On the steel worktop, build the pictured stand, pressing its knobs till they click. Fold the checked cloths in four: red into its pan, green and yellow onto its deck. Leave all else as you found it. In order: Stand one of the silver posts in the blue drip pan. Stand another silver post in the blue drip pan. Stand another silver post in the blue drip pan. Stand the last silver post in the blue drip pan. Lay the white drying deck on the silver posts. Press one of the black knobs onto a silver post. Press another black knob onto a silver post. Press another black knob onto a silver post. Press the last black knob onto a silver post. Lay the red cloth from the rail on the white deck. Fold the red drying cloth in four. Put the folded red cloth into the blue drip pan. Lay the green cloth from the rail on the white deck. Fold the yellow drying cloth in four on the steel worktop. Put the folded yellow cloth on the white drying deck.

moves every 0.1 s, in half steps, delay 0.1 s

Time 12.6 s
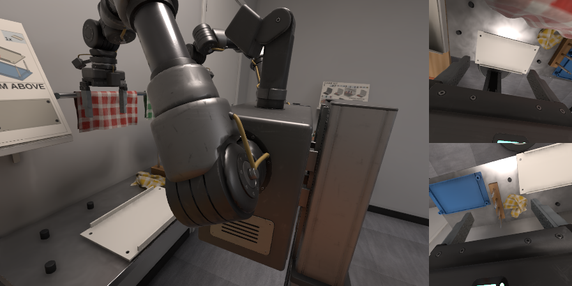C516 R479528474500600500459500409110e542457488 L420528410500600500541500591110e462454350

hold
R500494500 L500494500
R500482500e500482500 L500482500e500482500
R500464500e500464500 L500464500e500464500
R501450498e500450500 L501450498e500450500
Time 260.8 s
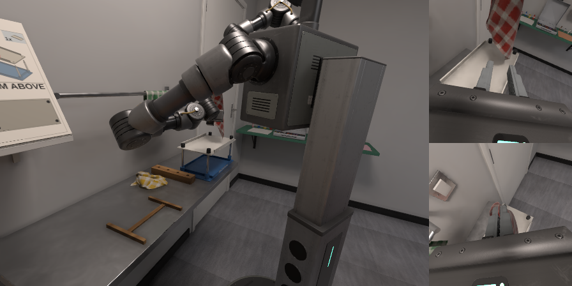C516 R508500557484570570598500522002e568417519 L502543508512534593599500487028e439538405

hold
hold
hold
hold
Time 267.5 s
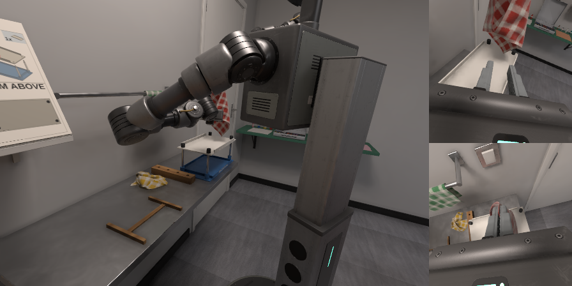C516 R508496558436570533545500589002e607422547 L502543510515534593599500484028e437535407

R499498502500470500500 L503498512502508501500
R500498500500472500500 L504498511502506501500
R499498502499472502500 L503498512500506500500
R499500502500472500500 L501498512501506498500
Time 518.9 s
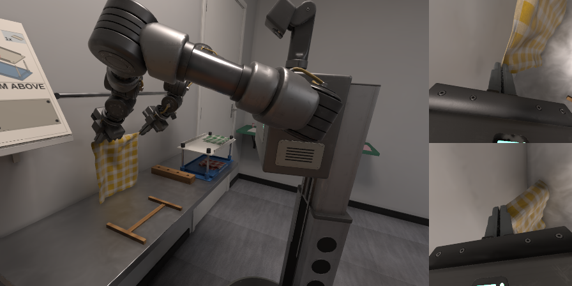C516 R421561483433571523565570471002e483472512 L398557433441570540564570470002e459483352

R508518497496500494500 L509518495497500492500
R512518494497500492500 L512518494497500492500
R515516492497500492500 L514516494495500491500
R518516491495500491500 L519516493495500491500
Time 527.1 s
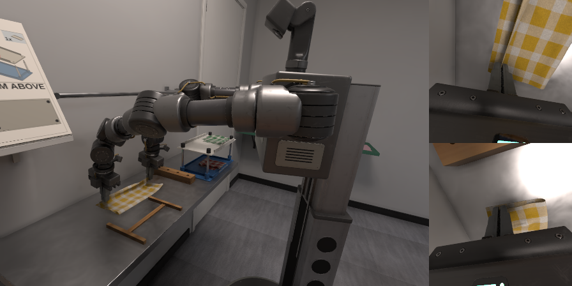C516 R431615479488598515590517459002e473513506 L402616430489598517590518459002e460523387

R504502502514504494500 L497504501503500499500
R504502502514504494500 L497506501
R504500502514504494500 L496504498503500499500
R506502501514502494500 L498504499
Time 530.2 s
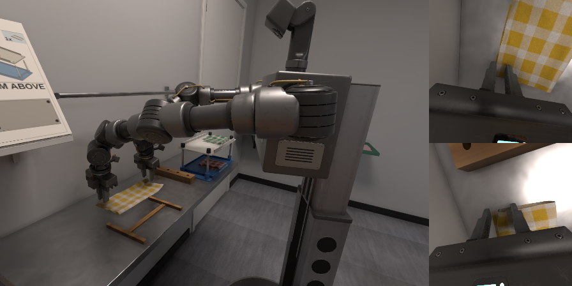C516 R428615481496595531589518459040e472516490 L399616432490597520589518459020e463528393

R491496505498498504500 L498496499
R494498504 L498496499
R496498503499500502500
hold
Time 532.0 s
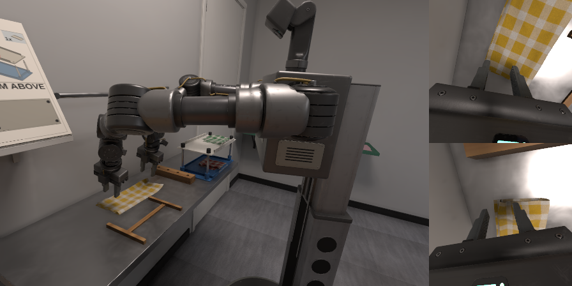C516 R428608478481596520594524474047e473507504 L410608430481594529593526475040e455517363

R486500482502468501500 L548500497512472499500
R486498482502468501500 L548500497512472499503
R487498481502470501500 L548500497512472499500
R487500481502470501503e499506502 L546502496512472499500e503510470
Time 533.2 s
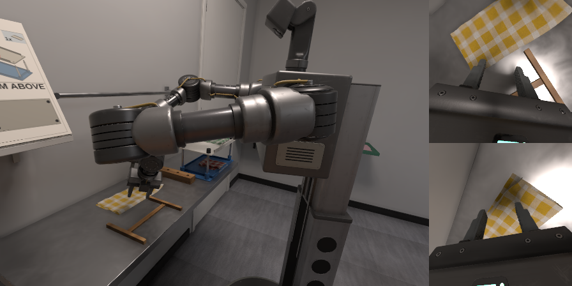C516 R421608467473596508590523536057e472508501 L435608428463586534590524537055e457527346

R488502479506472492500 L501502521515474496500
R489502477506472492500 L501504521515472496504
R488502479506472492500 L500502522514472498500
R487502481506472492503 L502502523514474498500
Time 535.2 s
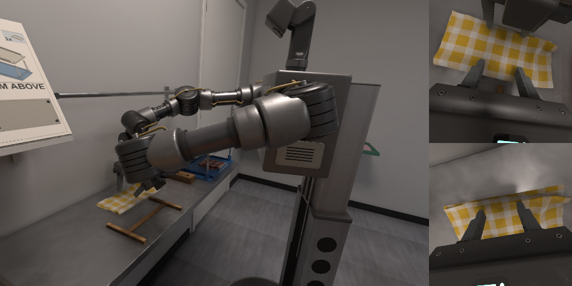C516 R413614453484598507542501591060e473520477 L432613444440575528541500591059e461544363

hold
R500502500 L500502500
R500504500 L500504500
R500508500 L498508499
R502510501 L498508499
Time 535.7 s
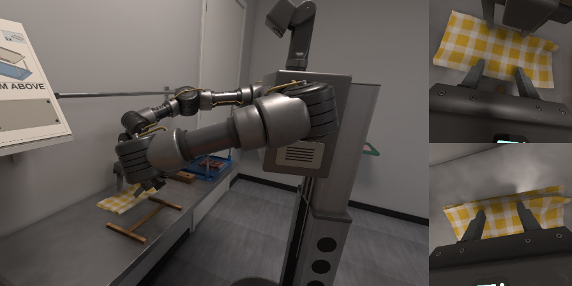C516 R413614453484598507542501591060e473520476 L432613444440575527542500591059e461544363

R502512501500502500500 L500510500500502500500
R502510501 L501510498
R500512500500502500500 L501512498
R500512500 L501512498498502499500
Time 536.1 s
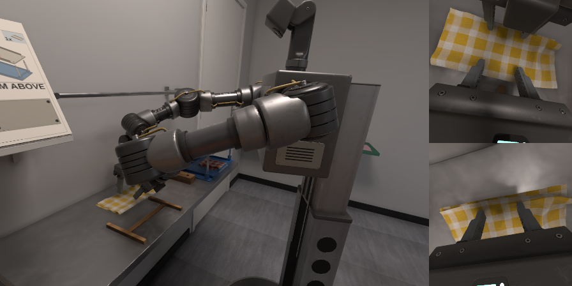C516 R413616453484598507543501590060e473522476 L432615444440575528542500591059e461544363

R500512500501502498500 L502512501
R500510500 L499510502500502500500
R503508499 L500508500
R502506501 L501506498
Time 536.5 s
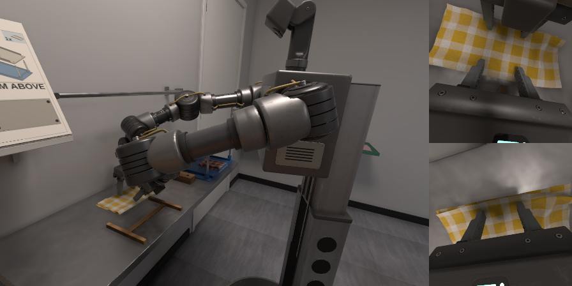C516 R413619453485599507544500590060e474524473 L432618444441575528543500590059e462545362

R500504500499500502497
hold
R500500500500500500500
R500500500
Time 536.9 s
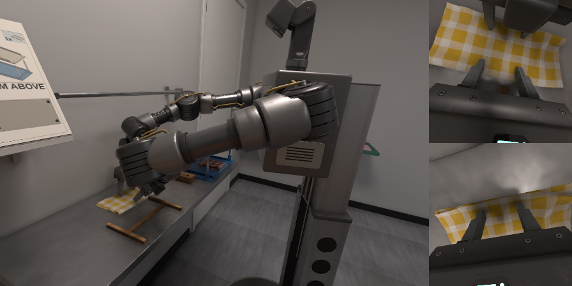C516 R413619453484599507544500590057e474525474 L432618444441575528543500590059e462545362

hold
hold
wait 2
R500500500500500500503
hold
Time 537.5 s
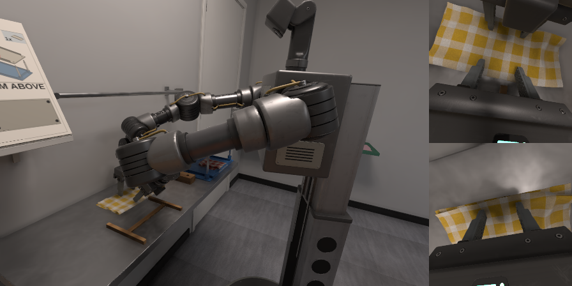C516 R413619453485599507544500590057e474525474 L432618444441575528543500590059e462545362

hold
R500502500500500500497 L500502500
R500504500 L500504500
hold
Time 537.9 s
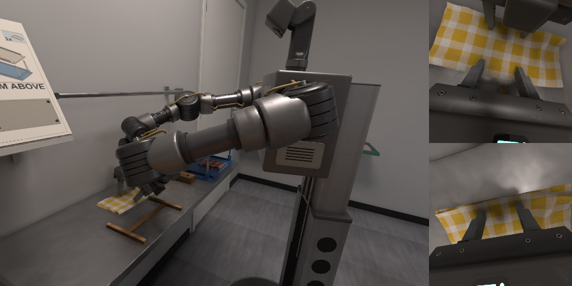C516 R413619453485599507544500590057e474525474 L432618444441575528543500590059e462545362

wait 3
R500504500500500500503 L500504500
R500506500500500500494 L500506500498502499494
hold
R500506500500500500494
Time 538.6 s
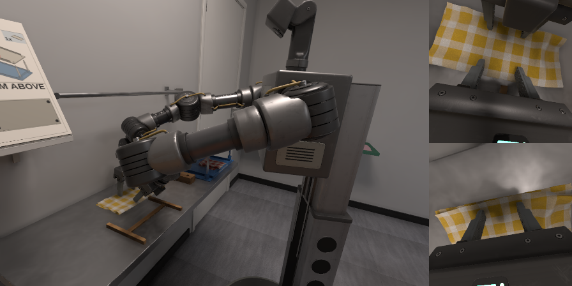C516 R413619453484598507544500590060e474525473 L432618444441575529544500590059e462545362

R500506500500500500494
hold
R500506500500500500494
L498506499500500500496
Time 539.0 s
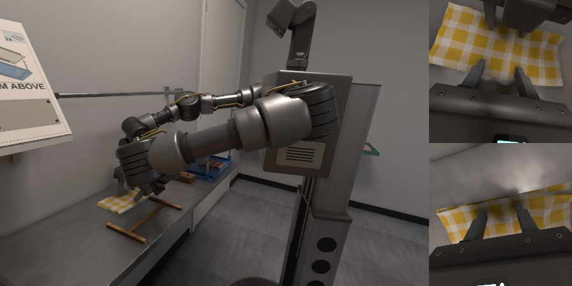C516 R413619453484598508544500590054e474525473 L432618444441575529544500590053e462545362

hold
hold
hold
R500506500500500500494 L498506499498500499494
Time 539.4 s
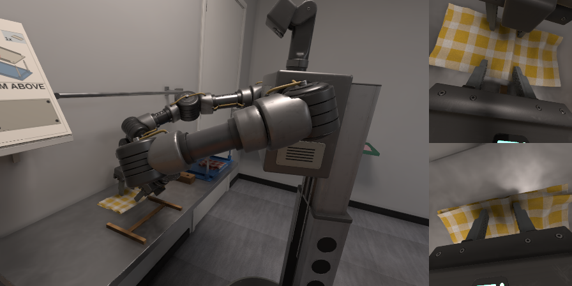C516 R413619453484598508544500590048e474525473 L432618444441575529544500590049e462545362

hold
R500506500500500500497 L498506499499500497495
hold
hold
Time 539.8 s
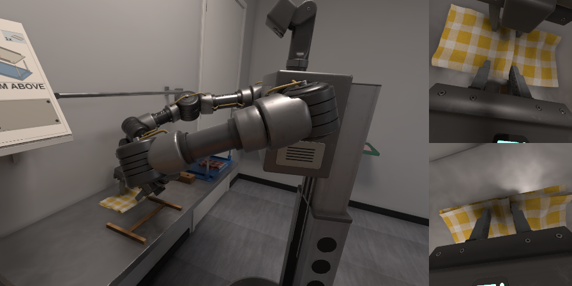C516 R413619453484598508544500590039e474525474 L432618444441575529544500590038e462545362

hold
R499506502501500498494 L500506500498500499494
hold
R500506500500500500494 L500506500500500500497
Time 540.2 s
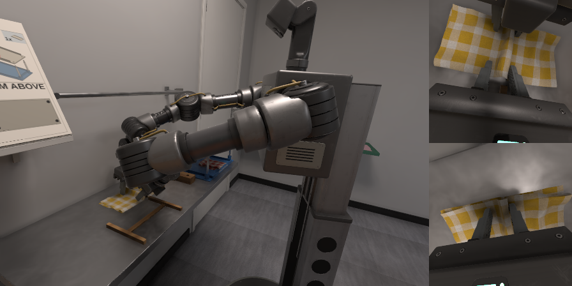C516 R413619453484598508544500590033e474525473 L432618444441575529544500590032e462545362

hold
hold
hold
R500506500501500498494 L498506499498500499494
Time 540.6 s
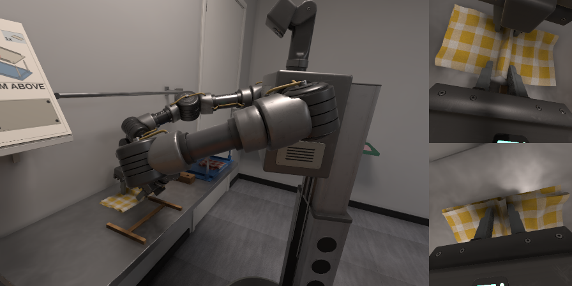C516 R413619453484598508544500590028e474525473 L432618444441575529544500590029e462546362

hold
R500506500498500499497 L500506500498500499494
hold
R499506502500500500500
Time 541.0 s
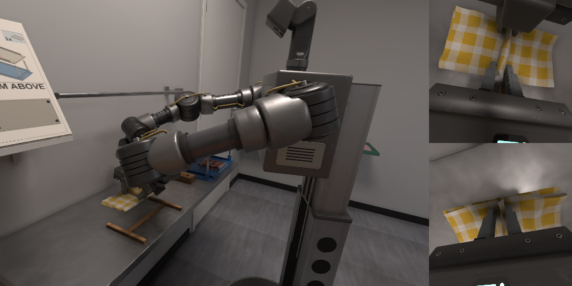C516 R413619453484599507544500590020e474525473 L432618444441575528544500590018e462546362

R500506500
R500506500500500500494 L498506499501500498494
hold
R499506502500500500495 L500506500498500499496
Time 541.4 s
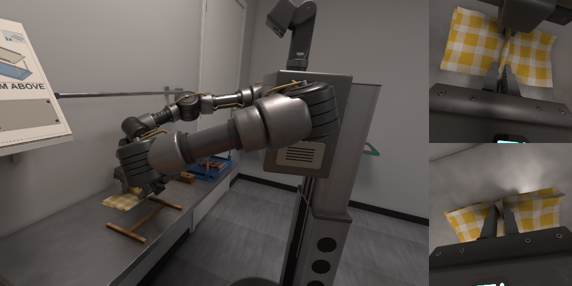C516 R413619453484598507544500590014e474525473 L432618444441575529544500590012e462546362

L500506500498500499500
R500506500500500500497 L501506498498500499497
hold
R500506500500500500497
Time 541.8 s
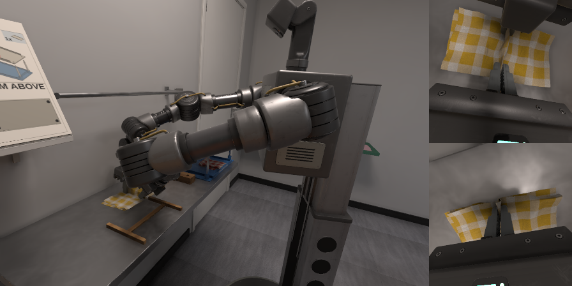C516 R413619453484598507544500590004e474525474 L432618444440575528543501590004e462546362

hold
hold
R500506500500500500504
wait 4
R499502502 L500502500
R500496500502500501500 L500496500502500501500
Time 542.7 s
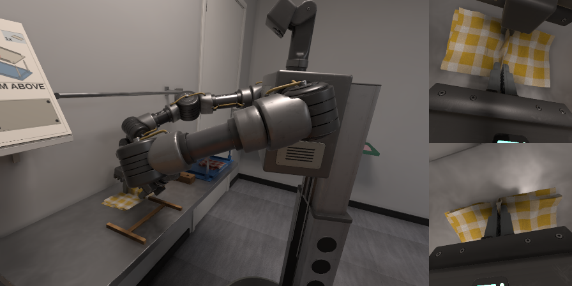C516 R413619453484598507544500590004e474525474 L432618444440575528543501590004e462546362

R497484501503500504500 L500488500503500504500
R498474499504500506500 L501478498502500505500
R500466500503500508500 L501472498504500506500e494486495
R503466499504500506500 L501470498504500506500
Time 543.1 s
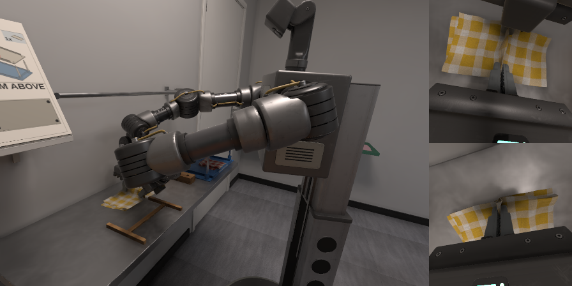C516 R413616453482598509544500590004e473522476 L432615444439573529544500590004e462545361

R502464501502500505500 L501470498504500506500
R503466499502500505500 L501470498502500505500
R503464499502500505500 L503470499504500506500
R503464499504500506500 L504468502503500508500
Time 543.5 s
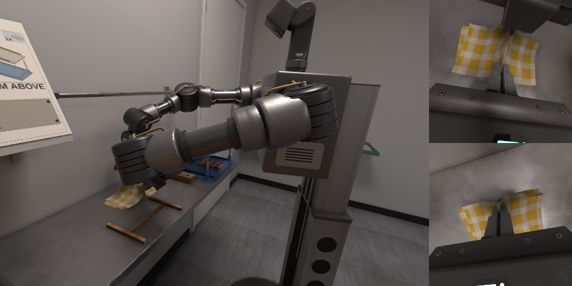C516 R413609453477597511544500590004e472516480 L432610444436570531543500590004e461543360

R503464499504500506500 L503468499
R504466497502500505500 L503470499502502505500e495484497
R503466499503502504500 L501470498502502505500
R504466500503504504500 L504470497502504505500
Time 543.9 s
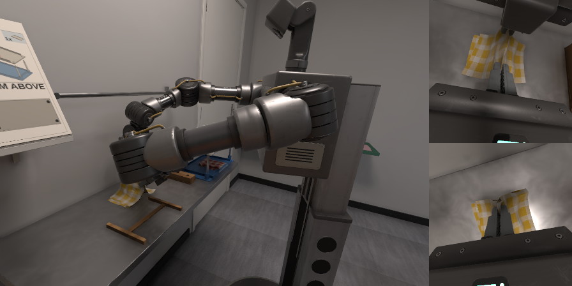C516 R414602453473596512544501590004e472511483 L433604443433567532544501590004e460542359

R505466498 L504468497
R507466499501504503500 L504468495501504503500
R509468500499506502500 L504468495502506501500
R511470501500510500500 L507470495500510500500
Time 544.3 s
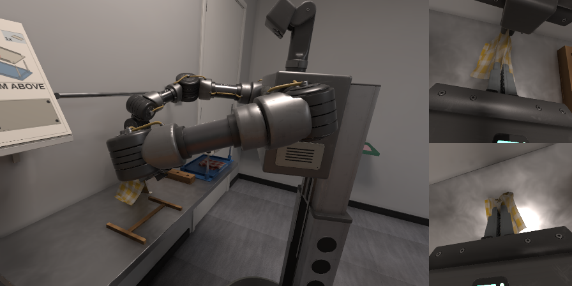C516 R415596452472595514547501588004e472506484 L433597443432565535546501589004e459539357

R513470500499514497500 L508470493498514499500e492470476
R516472499499516497500 L510470489499516497500e492464470
R518474500499516497500e503474495 L511470487497516496500e491468467
R521476499497516496500e503472493 L511472490497518496500e496474467
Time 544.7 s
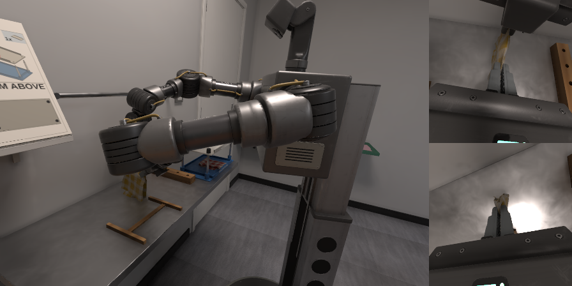C516 R418590453474595516555501584004e472502484 L435591441437566541554501584004e458534353

R521478497497518496500e504476497 L513476491497518496500
R523480498496520498500e503478499 L514478489496520498500
R523482498496520498500e503478499 L515480487496520498500
R525484499496520498500e504476502 L516480485496520498500
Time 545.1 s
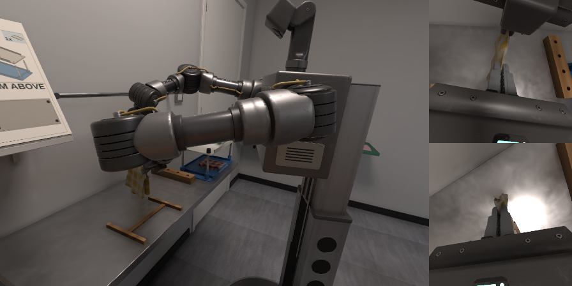C516 R422586452478596517565502576004e472497484 L437587439443568547565502576004e457529347

R526484497495518497500e503480504 L515480487496518498500
R526484497495518497500e504480506 L517480488496520498500
R526482497495520497500e504480506 L517480488495520497500
R526484497496520498500e504480502 L516480485495520497500
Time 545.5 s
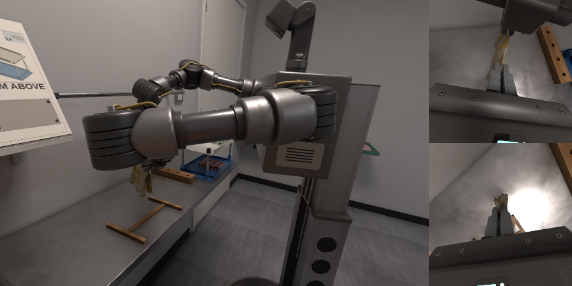C516 R427582452481597517574503567004e473493485 L441583436451570552574503567004e458526340

R527482495496520498500e505474503 L516480485496520500500
R529484496496518498500e508468502 L516482485496518500500
R528482493496518500500e508468502 L517480488496518500500
R529482494496518500500e506476505 L517480488496518500500
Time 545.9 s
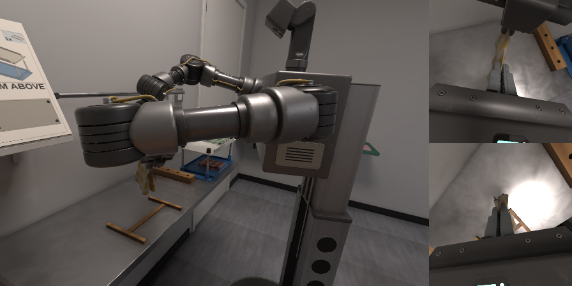C516 R432579451484597516582504557004e474488486 L444579433458572555582504557004e459522335

R529482494496520500500e505480507 L519480489496520500500
R529482494496518500500e507476508 L518480486496518500500
R530482492496518500500e510470503 L518480486496518500500
R530482492496518500500e509474504 L519480487497518501500
